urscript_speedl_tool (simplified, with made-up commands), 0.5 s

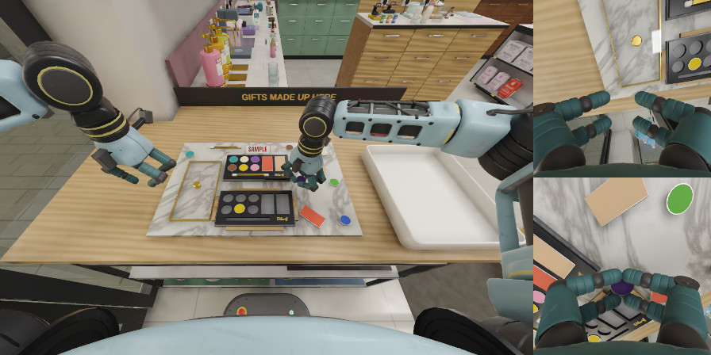R 103 432 320, -1 100 1, 71 1 -71, 0, tips 19 -7 109, 19 8 109, -19 9 110, -19 -9 110. L -261 323 245, 0 100 0, 98 0 -20, 26, tips 19 21 109, 19 -21 109, -19 -21 109, -19 21 109. Base. Head 0 52. Camera 481, 0 79 61, 100 0 0

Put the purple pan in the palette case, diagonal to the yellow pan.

right: speedl(in_tool([-0.176, -0.092, 0.017, 0.12, 0.01, -0.02]), a=5)
right: rq_move(255)
right: set_thumb([0.000, 0.000, 0.000])
right: set_index([0.000, 0.000, 0.000])
right: set_middle([0.000, 0.000, 0.000])
right: set_ring([0.000, 0.000, 0.000])
left: speedl(in_tool([0.000, -0.001, 0.000, 0.00, 0.00, 0.00]), a=5)
left: rq_move(196)
left: set_thumb([0.000, 0.000, 0.000])
left: set_index([0.000, 0.000, 0.000])
left: set_middle([0.000, 0.000, 0.000])
left: set_ring([0.000, 0.000, 0.000])
set_base([0.000, 0.000, 0.000])
set_head([0.00, 0.00])
